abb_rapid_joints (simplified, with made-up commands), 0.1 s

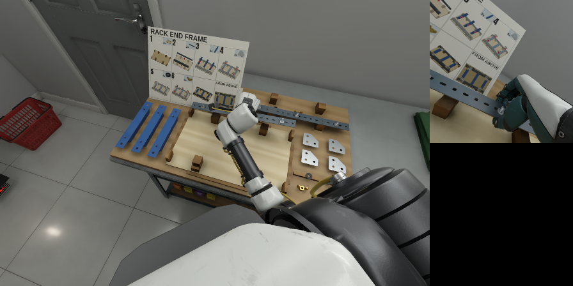R joints 3 8 98 -32 -60 54, 495 -366 109, 30 -17 -94, 67 -67 33, 23, tips 9 10 123, 20 48 121, 5 48 117, -13 74 122, -27 76 109. Torso joints 440. Base. Head -26 57. Camera 55 -34 709, 48 -23 -84, -44 -90 0
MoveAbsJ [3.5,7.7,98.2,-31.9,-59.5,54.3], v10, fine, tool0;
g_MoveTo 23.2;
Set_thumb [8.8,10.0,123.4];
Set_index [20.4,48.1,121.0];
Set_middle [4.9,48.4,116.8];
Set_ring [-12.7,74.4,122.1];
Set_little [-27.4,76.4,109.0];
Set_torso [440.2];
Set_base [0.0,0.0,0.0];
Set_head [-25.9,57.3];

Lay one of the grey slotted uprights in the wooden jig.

MoveAbsJ [2.2,8.4,98.5,-31.6,-57.1,57.3], v60, fine, tool0;
g_MoveTo 8.4;
Set_thumb [9.6,27.7,121.8];
Set_index [20.2,44.3,119.1];
Set_middle [5.2,33.5,104.0];
Set_ring [-12.7,74.2,122.1];
Set_little [-27.3,76.5,108.9];
